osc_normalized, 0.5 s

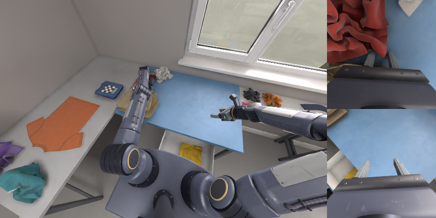R 497 -186 960, 37 44 -82, 77 -64 0, 70. L 714 389 796, 19 0 -98, 0 -100 0, 36. Base. Camera 41 23 1554, 53 18 -83, 32 -95 0

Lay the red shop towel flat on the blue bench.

[0.000, 0.000, 0.000, 0.000, 0.000, 0.000, -0.28, -0.001, -0.002, -0.001, 0.000, 0.000, 0.000, 0.67, 0.000, 0.000, 0.000]
